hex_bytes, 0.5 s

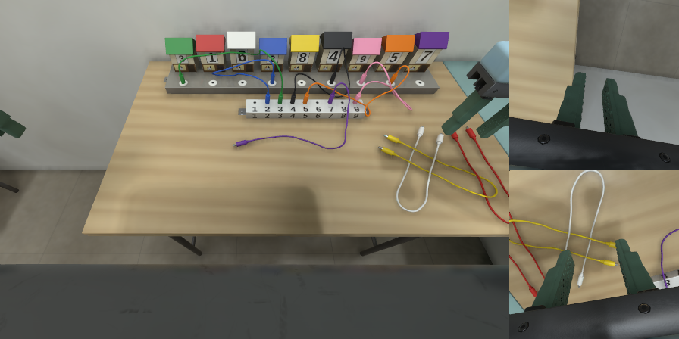R 347 267 231, -1 100 -5, -99 0 11, 45. L -390 258 222, 0 100 8, -100 0 8, 20. Base. Head 0 60. Camera 441, 0 87 50, 100 0 0

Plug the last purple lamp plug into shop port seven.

719BA88D578DA6BB98D1D800800800800800800D1F801804800800800
